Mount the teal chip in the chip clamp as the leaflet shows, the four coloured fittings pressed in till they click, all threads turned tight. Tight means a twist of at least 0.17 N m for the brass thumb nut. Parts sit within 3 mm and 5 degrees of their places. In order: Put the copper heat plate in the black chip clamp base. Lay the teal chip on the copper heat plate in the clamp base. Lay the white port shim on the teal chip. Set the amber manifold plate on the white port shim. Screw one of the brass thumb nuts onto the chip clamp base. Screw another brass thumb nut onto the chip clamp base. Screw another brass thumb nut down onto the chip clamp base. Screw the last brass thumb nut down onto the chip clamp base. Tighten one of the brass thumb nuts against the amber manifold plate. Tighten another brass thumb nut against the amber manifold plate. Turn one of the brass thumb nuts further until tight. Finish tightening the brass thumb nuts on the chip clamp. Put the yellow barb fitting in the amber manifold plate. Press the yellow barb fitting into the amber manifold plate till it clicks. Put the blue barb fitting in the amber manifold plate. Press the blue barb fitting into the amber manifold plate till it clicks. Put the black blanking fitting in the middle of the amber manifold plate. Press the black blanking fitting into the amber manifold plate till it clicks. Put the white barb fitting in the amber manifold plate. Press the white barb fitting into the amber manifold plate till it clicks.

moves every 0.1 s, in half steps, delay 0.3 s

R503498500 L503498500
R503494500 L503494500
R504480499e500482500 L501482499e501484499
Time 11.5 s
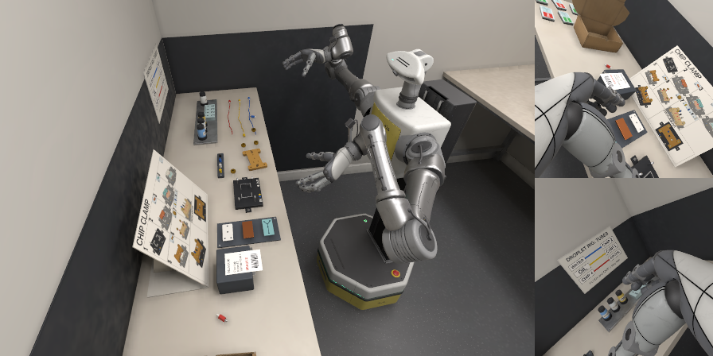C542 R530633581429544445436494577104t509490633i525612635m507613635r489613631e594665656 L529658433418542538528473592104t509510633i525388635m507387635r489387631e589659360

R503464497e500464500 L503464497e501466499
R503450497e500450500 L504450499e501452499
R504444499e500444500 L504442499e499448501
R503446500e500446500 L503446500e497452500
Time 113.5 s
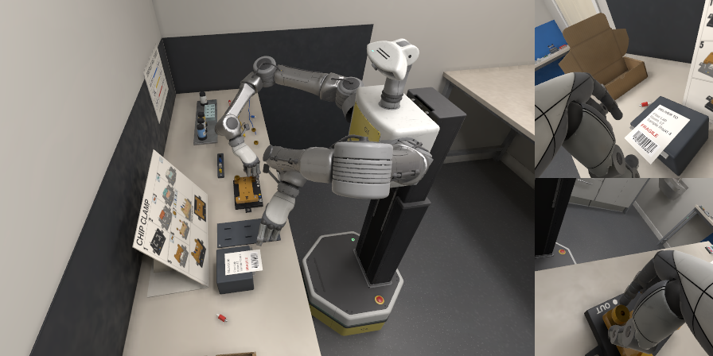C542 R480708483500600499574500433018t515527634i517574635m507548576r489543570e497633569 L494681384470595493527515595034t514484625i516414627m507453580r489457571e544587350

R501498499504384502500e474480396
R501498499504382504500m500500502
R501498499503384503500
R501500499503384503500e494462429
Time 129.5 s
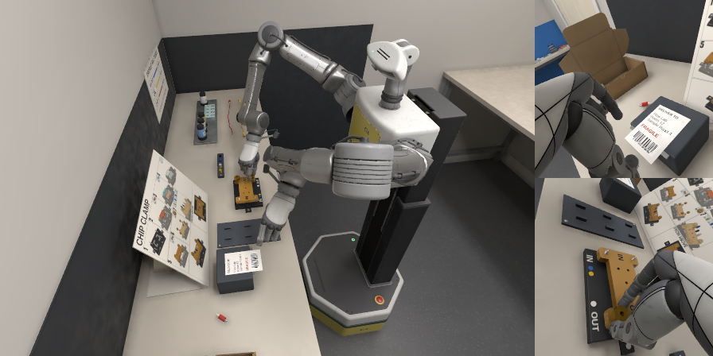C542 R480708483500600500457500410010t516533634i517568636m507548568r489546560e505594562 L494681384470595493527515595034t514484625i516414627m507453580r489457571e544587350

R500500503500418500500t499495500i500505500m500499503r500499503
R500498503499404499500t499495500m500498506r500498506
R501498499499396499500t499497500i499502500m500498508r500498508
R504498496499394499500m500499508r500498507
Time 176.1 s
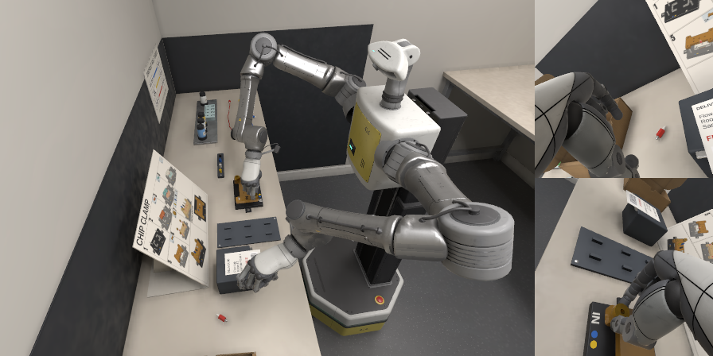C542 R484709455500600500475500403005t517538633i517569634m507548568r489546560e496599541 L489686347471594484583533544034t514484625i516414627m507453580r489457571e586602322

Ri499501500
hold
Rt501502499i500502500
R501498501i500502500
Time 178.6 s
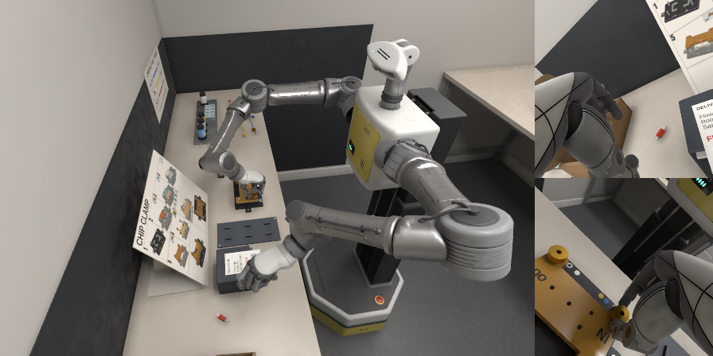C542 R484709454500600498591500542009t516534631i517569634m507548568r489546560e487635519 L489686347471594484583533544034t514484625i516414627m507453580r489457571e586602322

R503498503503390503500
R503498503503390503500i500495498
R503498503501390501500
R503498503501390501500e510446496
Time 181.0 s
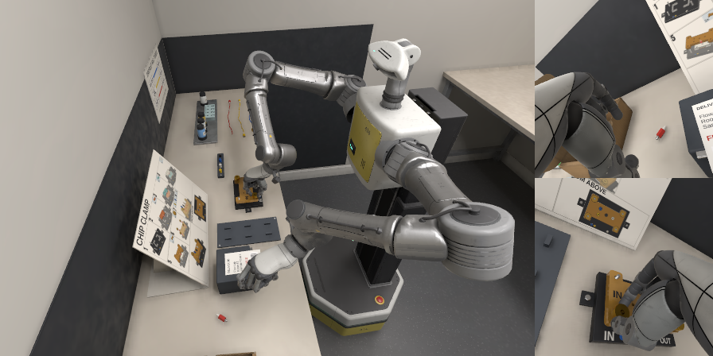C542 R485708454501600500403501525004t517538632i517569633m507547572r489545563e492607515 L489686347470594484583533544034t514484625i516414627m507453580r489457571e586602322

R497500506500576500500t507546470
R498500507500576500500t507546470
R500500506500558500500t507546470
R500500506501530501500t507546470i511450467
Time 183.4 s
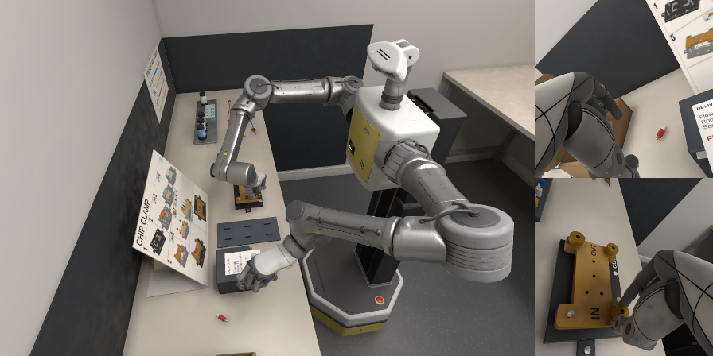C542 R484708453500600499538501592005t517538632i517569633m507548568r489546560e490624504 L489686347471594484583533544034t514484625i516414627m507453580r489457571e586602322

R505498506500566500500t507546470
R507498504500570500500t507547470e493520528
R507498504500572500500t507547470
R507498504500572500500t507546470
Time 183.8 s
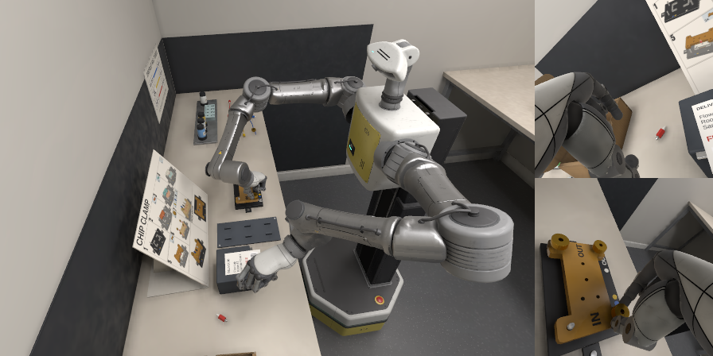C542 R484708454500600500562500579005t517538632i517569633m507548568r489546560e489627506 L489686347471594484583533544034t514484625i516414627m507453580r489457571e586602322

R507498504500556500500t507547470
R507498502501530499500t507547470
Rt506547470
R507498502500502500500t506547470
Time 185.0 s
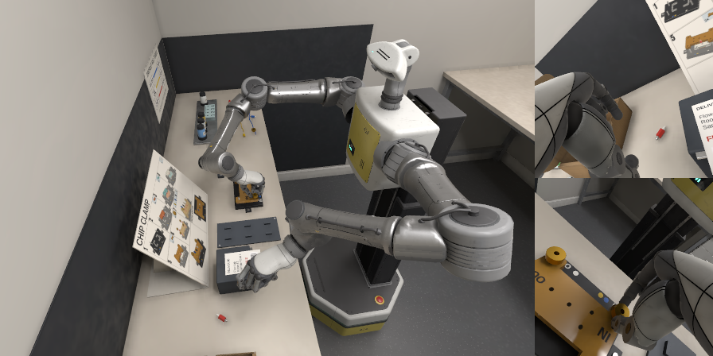C542 R483709454500600500596500527005t517538632i517569633m507548568r489546560e487631518 L489686347471594484583533544034t514484625i516414627m507453580r489457571e586602322

R508498500500574500500t506546470
R507498499499574499500t506546470
R507498499499560499500t506547469
R506498497499532499500t506547469
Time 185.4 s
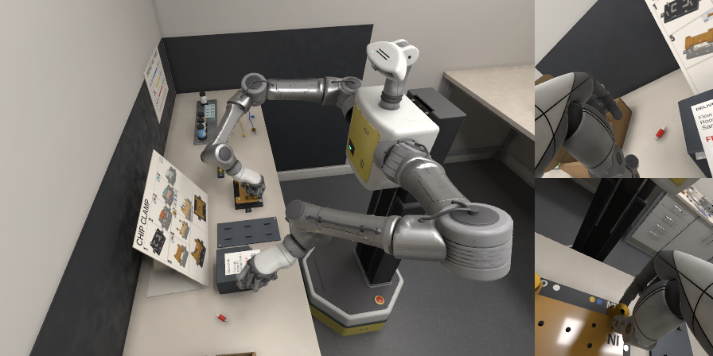C542 R483709454500600500599500487005t517538632i517570633m507548568r489546560e487633529 L489686348471594484583533544034t514484625i516414627m507453580r489457571e586602322

Rt506546470
Rt506546469
Rt506546470
R507498496500506500500t506546470
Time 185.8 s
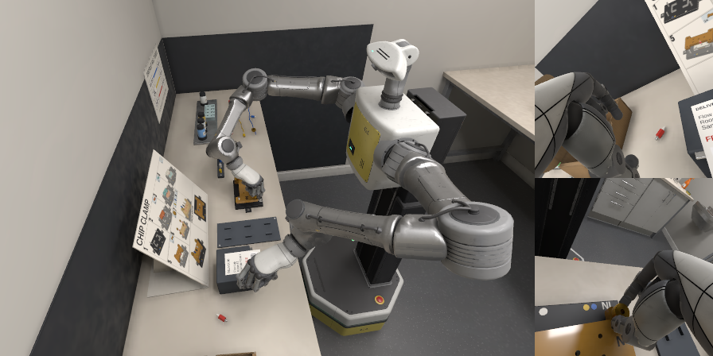C542 R483709455500600500586500450005t517538632i517570633m507548568r489546560e488632539 L489686348471594484583533544034t514484625i516414627m507453580r489457571e586602322

R507498496500516500500t506546470
R506498497500534500500t506546470e505488523
R506498497500554500500t506546470
R506498497499568501500t506546470
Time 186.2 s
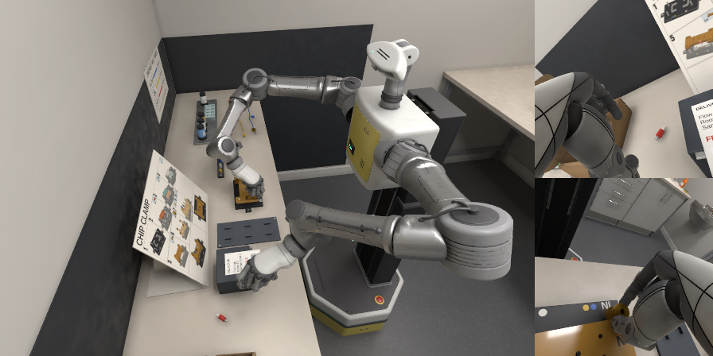C542 R483709455500600500585500447005t517538632i517569633m507548568r489546560e488633540 L489686348471594484583533544034t514484625i516414627m507453580r489457571e586602322

R506498497499574501500t506546470
R504498496500574500500t506546470
R503498494499574499500t506546470
R503498494497560500500t506546470
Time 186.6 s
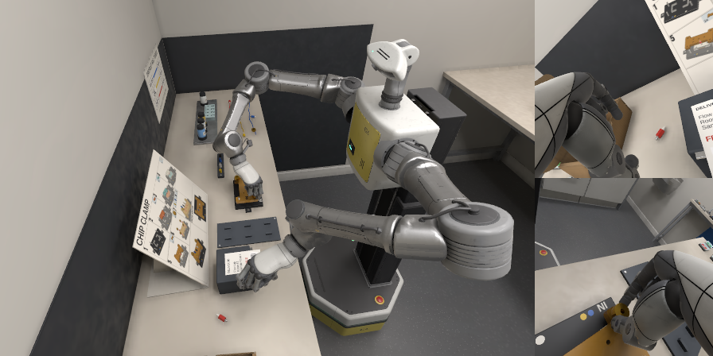C542 R483709455500600500559500419004t517538632i517570633m507548568r489546560e489629548 L489686348471594484583533544034t514484625i516414627m507453580r489457571e586602322

R503496494499532501500t506547470
Rt506547470
Rt506546469
Rt506547469
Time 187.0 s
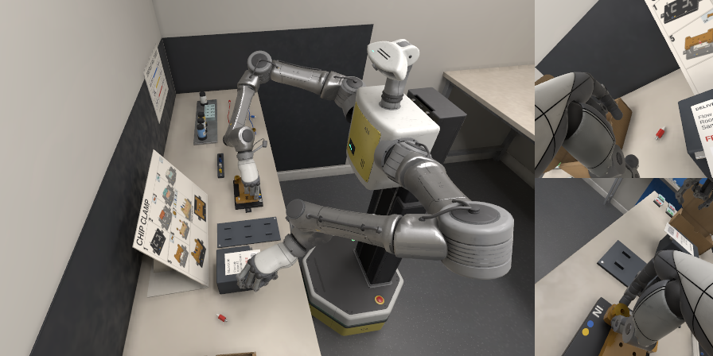C542 R484709455500600500518500402004t517539632i517570633m507548568r489546560e492620553 L489686348470594484583533544034t514484625i516414627m507453580r489457571e586602322

Rt502527488i505471489
Rt500499500i500499500
Ri501501500
hold
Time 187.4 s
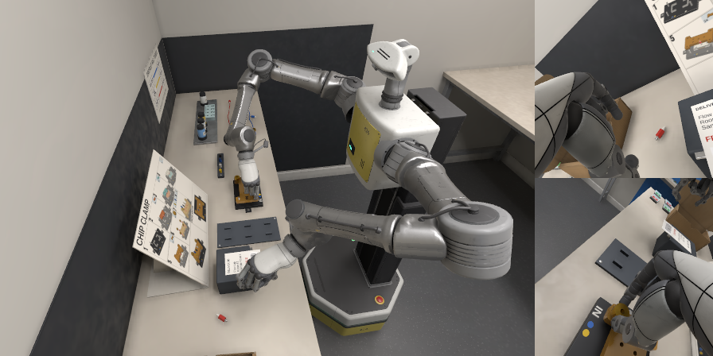C542 R484709455500600500517500401005t517538632i517570633m507548568r489546560e493619553 L489686348471594484583533544034t514484625i516414627m507453580r489457571e586602322

Rt500502499i500502500
Ri500502500
Ri500501500
Rt501503499i500499500
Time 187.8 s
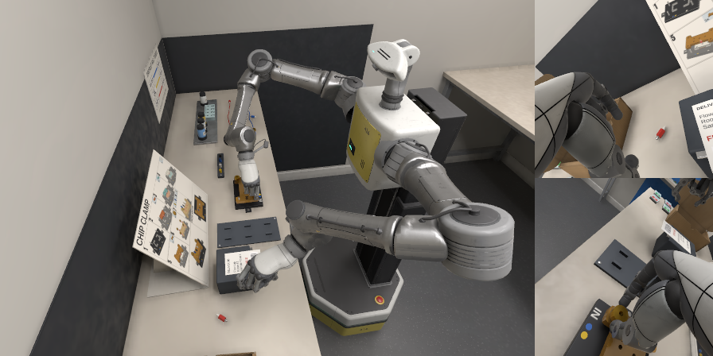C542 R484708454500600500517500401010t516533632i517571634m507548568r489546560e493619553 L489686347471594484583533544034t514484625i516414627m507453580r489457571e586602322

R503500500500496500500t501504499i500498500
R503500500500488500500t501504498i500497500
R503498500500478500500t501505498
R503498500499470499500t499497501i499505502m499499512r500497511
R503498500500448500500t499502501i500499500m499499511r500497510
R503500500500418500500t500511498i501489497m500500505r500499505
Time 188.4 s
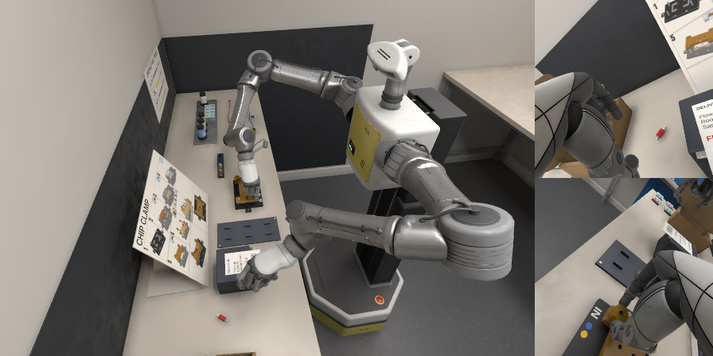C542 R484709454500600500521500402010t516533632i517570634m507548568r489546560e492620553 L489686347471594484583533544034t514484625i516414627m507453580r489457571e586602322

R503500500500398500500t499495502i500501501m500500502r500500503
R501500499501392499500t498493502i499504502m500500502
R503498500503390500500t498491502i499506502
R503498500501388501500t499496500i499502500m500500502
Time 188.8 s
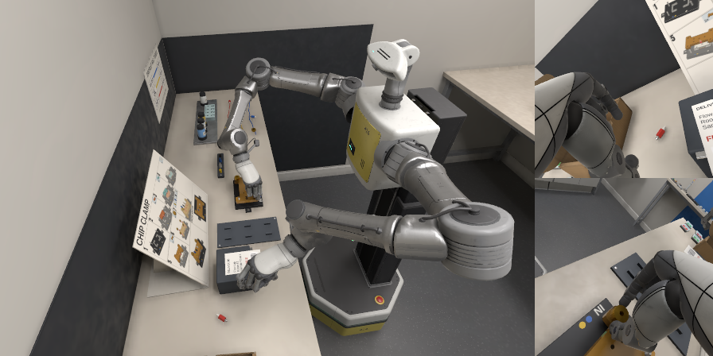C542 R484708454500600500555500417009t516533633i517570634m507547578r489543569e490628550 L489686347471594484583533544034t514484625i516414627m507453580r489457571e586602322

R503498500501388501500
R503498500503390500500t500501499i500499499
R504498502503390500500t500502500e505484394
R504498502503390503500
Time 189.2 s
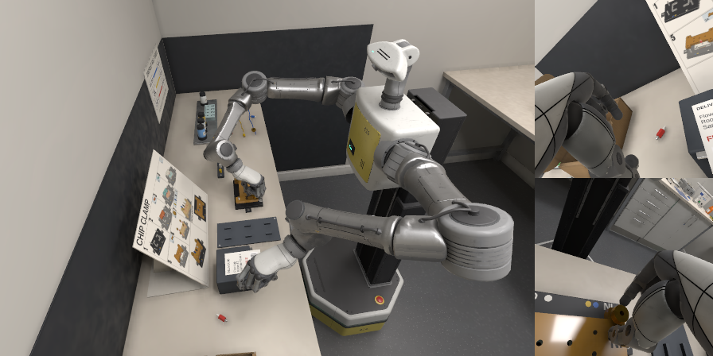C542 R484708454500600499595500470018t515526635i516575636m507547579r489543571e487633532 L489686347471594484583533544034t514484625i516414627m507453580r489457571e586602322

R503498503503398503500
R501498501503414503500
R501498501503440500500
R501498501501470501500
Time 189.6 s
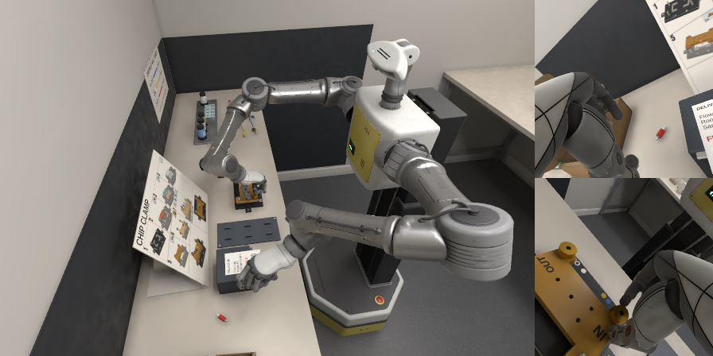C542 R484708454501600498584500555017t515527634i516574635m507547580r489543571e488630513 L489686347471594484583533544034t514484625i516414627m507453580r489457571e586602322

R503500503501492501500
hold
hold
Rt501504500i500498500
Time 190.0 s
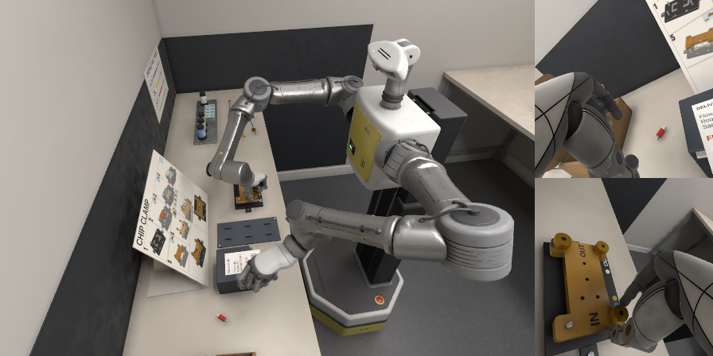C542 R484708454501600499552500586017t515528634i516574635m507547580r489543571e489627506 L489686347471594484583533544034t514484625i516414627m507453580r489457571e586602322

Rt501505500i500496500
Rt501505500
Rt501504500i500496500
Rt501504500i500496500
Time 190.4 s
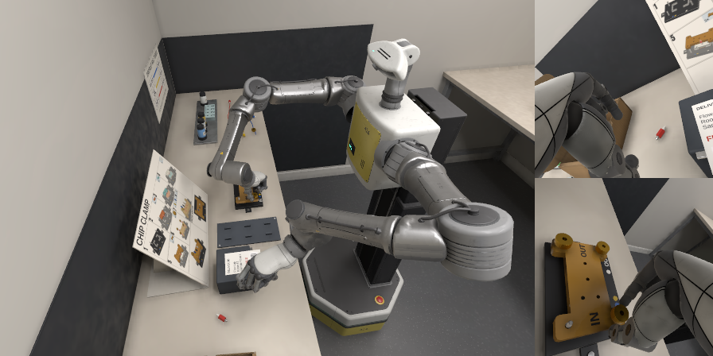C542 R484709454500600500552500586014t515530634i516573635m507547580r489543571e489627505 L489686347471594484583533544034t514484625i516414627m507453580r489457571e586602322

Rt500499500i500496500
Rt501511497i502489497m500500499r500500499
Rt504534486i506469486m500500497r500500497
Rt508551470i511453470m500500496
Rt509554464i512450464r500500497
R501498504500504500500t509554464i512449464m500500497r500500497
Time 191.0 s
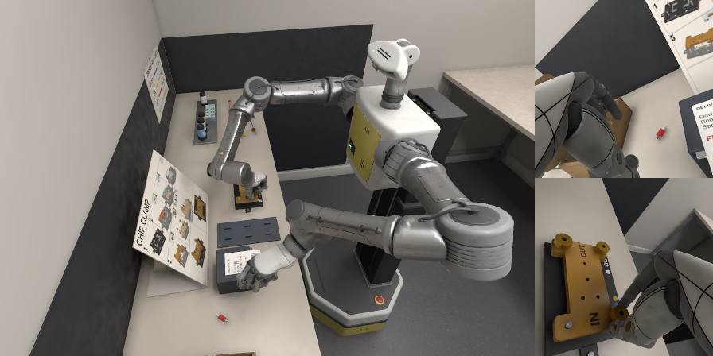C542 R484709454500600500552500586007t516534634i517568635m507547580r489543571e489627505 L489686347471594484583533544034t514484625i516414627m507453580r489457571e586602322

R503496506500514500500t508552465m500500497r500500497
R504496507500530500500t508550467m500500497r500500497
R505496509500548500500t507549467i512446463m500500497r500501497
R505496509500560500500t507549467m500500497r500501497
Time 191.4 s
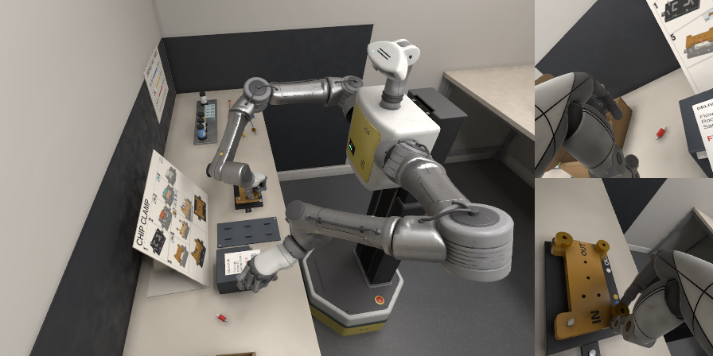C542 R484709453500600500554500584004t517539633i517570634m507547575r489543567e489627505 L489687347471594484583533545034t514484625i516414627m507453580r489457571e586602322

R505496506500564500500t508550467i512447464m500500497r500501497
R505496506500564500500t508550467m500500497
R505494506499564499500t508550467m500501497r500501498e494514541
R507496504499552499500t507550467e496508531
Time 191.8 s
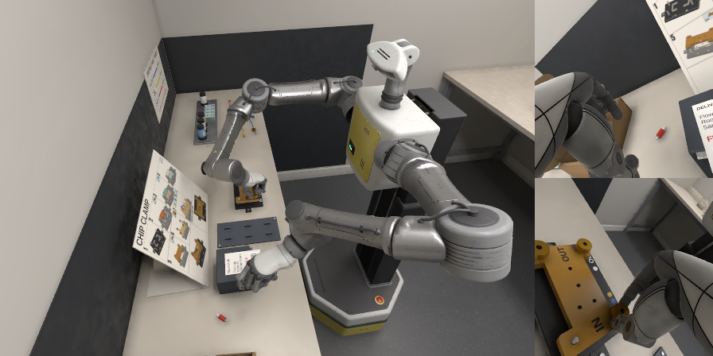C542 R484709453500600500575500566004t517538633i517569634m507547572r489544563e488630509 L489686347471594484583533544034t514484625i516414627m507453580r489457571e586602322

R507496504t507550467m500501499r499502499
R507494504500508500500t507550467m500501499
Rt507550467
Rt507550467
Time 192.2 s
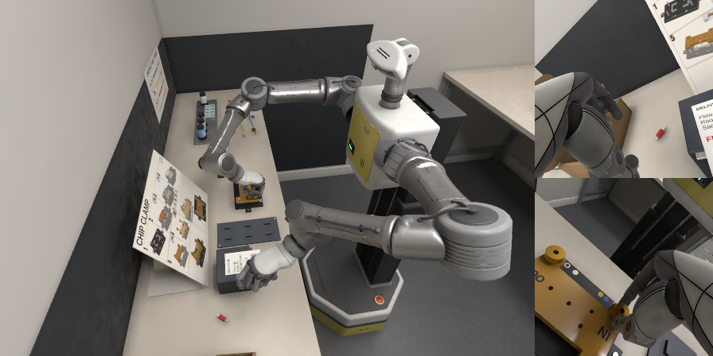C542 R483709454500600500596500527004t517539633i517570634m507548568r489545561e487632517 L488686347471594484583533544034t514484625i516414627m507453580r489457571e586601322

R507494504499506499500t507550467
R507496504499516499500t507550467
R507496504500530500500t507550467
R508494503500544500500t507550467
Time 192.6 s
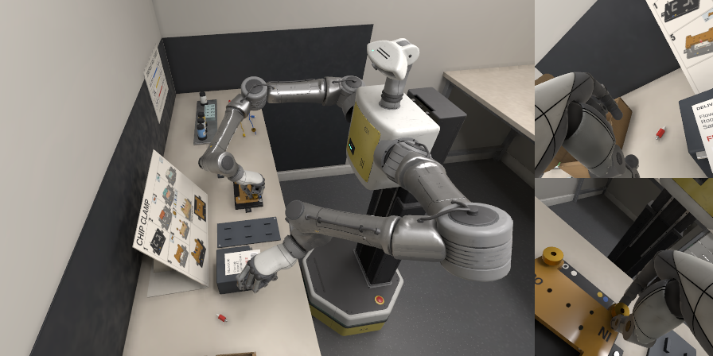C542 R483709454500600500597500526005t517539633i517570634m507549567r488547560e487632518 L489686347471594484583533544034t514484625i516414627m507453580r489457571e586602322

R508494503500554500500t507550467
R508496503499558499500t507550467
R508494503499558499500t507550467
R507494502499558499500t507550467
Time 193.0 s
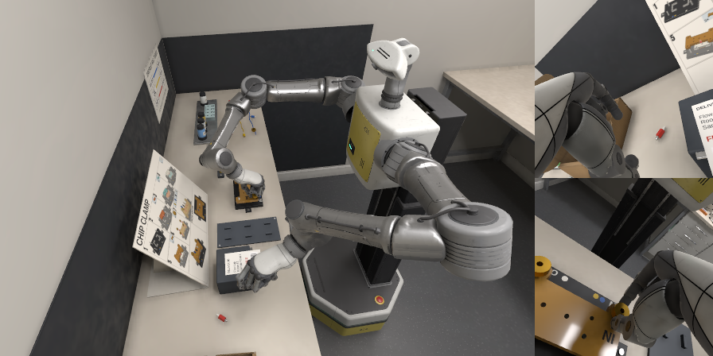C542 R483709454499600500600501502005t517538633i517570634m507549567r488547560e487632523 L489686347471594484583533544034t514484625i516414627m507453580r489457571e586601322

R507494502499546499500t507550467
R508494500499524499500t507550467
Rt507550467
Rt507550467
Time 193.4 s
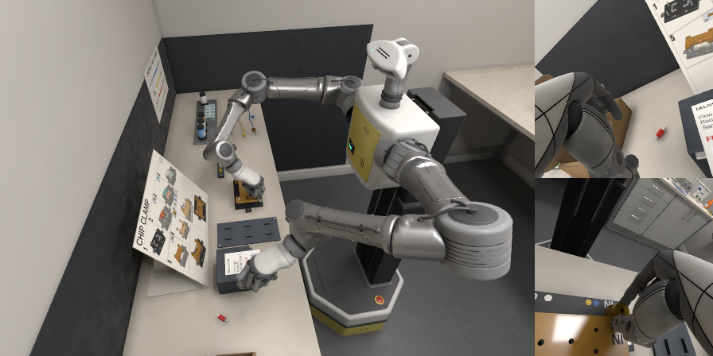C542 R483709454500600501594501467005t517539633i517570634m507549567r488547560e487633534 L489686347471594484583533544034t514484625i516414627m507453580r489457571e586602322

Rt507550467
R508494500499506501500t507550467
R508494500499516501500t507550467
R508494500499532499500t507550467
R507494499499548499500t507550467
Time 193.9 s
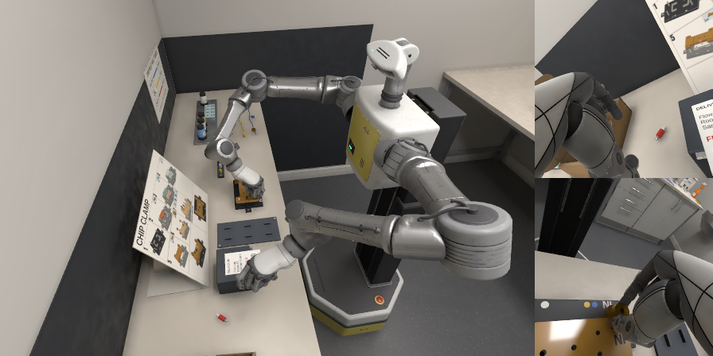C542 R483709454500600500590500457005t517538633i517570634m507549567r488547560e487633537 L489686347471594484583533544034t514484625i516414627m507453580r489457571e586602322

R506494500499558499500t507550467
R507494499499564499500t507550467
R507494499499564499500t507550467
R507494499499564501500t507550467
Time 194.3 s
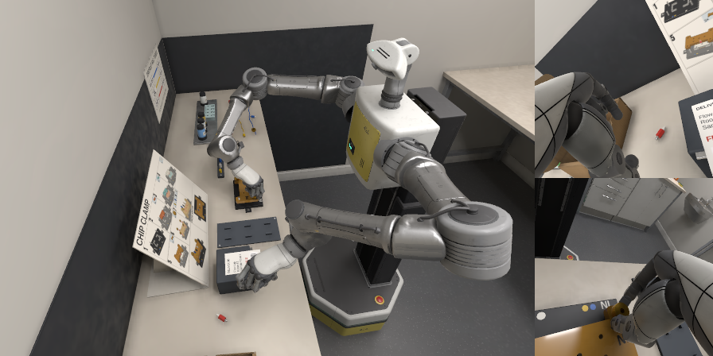C542 R483709454500600500580500440005t517538633i517569634m507549567r488547560e488632542 L489686347471594484583533544034t514484625i516414627m507453580r489457571e586602322

R506494497499552501500t507550467
R506494497497528500500t507550467
Rt507550467
Rt507550467
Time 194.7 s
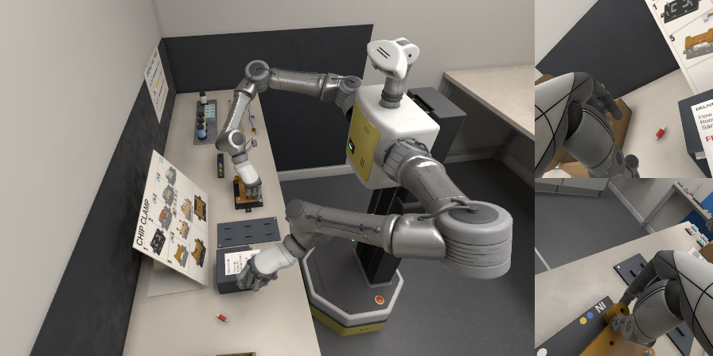C542 R483709455500600501547501412005t517538633i517569634m507549567r488547560e491627551 L489686348471594484583533544034t514484625i516414627m507453580r489457571e586602322

Rt507550467
R504494496500506500500t507550467
R504494496500516500500t507550467
R504494496500528500500t507550467
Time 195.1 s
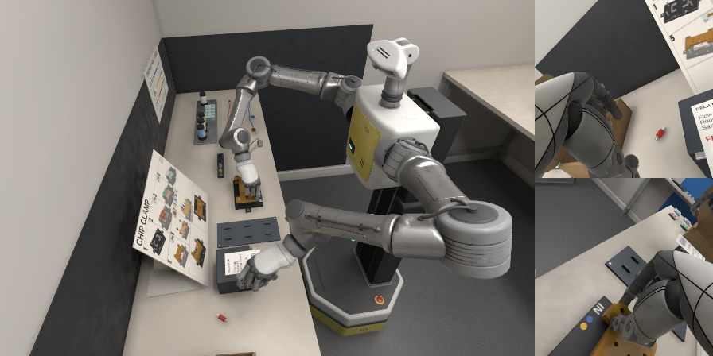C542 R483709455500600500536500407005t517539633i517570634m507549567r488547560e491626553 L489686348471594484583533544034t514484625i516414627m507453580r489457571e586602322

R504494496499540501500t506550467
R504494496497548500500t506550467
R504494496497552500500t506550467
R504494496500552500500t506550467
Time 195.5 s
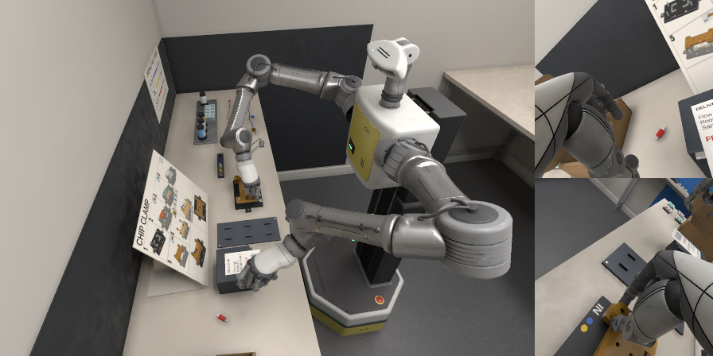C542 R483709455500600501527501404005t517538633i517570634m507549567r488547560e492623554 L489686348471594484583533544034t514484625i516414627m507453580r489457571e586602322

R503494494500550500500t506550467
R503494494500540500500t506550467
R502494496499522501500t507550467i511447465
Rt507550466
